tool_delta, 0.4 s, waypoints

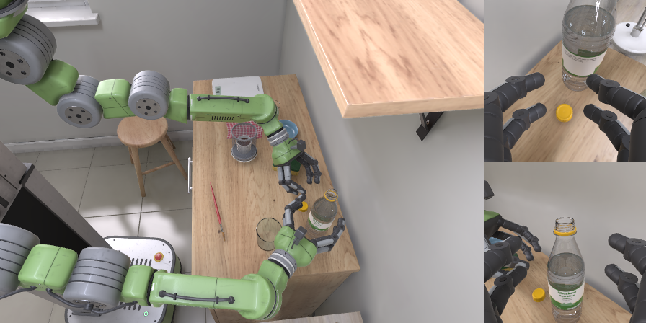R 184 653 329, 62 13 78, 78 0 -62, 88, tips 18 -52 147, 18 52 147, -18 52 147, -18 -52 147. L 183 735 464, 51 61 -60, -77 0 -64, 42, tips 18 29 146, 18 -29 147, -18 -29 146, -18 29 147. Camera 852, 0 80 60, 100 0 0

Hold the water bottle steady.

R441500508500500500501t500500500i500500500m500500500r500500500 L453499536500500500501i500500500m500500500r500500500
